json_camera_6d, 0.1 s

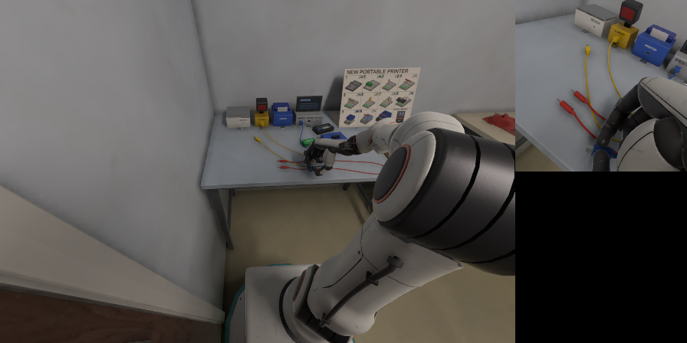R 222 -7 730, -32 73 61, -33 -69 65, 0, tips 23 52 154, 27 78 157, 9 64 90, -14 60 80, -31 60 72. Base. Camera 562, 0 -68 -73
{"arm": {"position": [0.222, -0.007, 0.730], "rotation": [-0.888, -0.006, -0.460, -0.331, -0.687, 0.647], "gripper": 0.000, "thumb": [0.023, 0.052, 0.154], "index": [0.027, 0.078, 0.157], "middle": [0.009, 0.064, 0.090], "ring": [-0.014, 0.060, 0.080], "little": [-0.031, 0.060, 0.072]}, "base": [0.000, 0.000, 0.000]}

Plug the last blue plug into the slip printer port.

{"arm": {"position": [0.206, -0.020, 0.736], "rotation": [-0.930, -0.118, -0.349, -0.161, -0.722, 0.673], "gripper": 0.000, "thumb": [0.027, 0.072, 0.144], "index": [0.030, 0.057, 0.144], "middle": [0.009, 0.063, 0.090], "ring": [-0.014, 0.060, 0.080], "little": [-0.031, 0.059, 0.073]}, "base": [0.000, 0.000, 0.000]}
